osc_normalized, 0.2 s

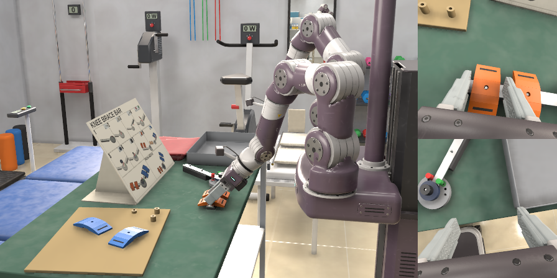R 319 -354 113, 43 -1 -90, 0 -100 0, 94. L 411 -32 34, 69 2 -72, 3 -100 0, 53. Base. Camera 89 1379 614, 22 -94 -26, -98 -22 -2

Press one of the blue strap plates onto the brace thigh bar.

[0.000, 0.000, 0.000, 0.000, 0.000, 0.000, -1.00, 0.000, 0.000, 0.003, 0.000, 0.000, 0.000, -0.12, 0.000, 0.000, 0.000]
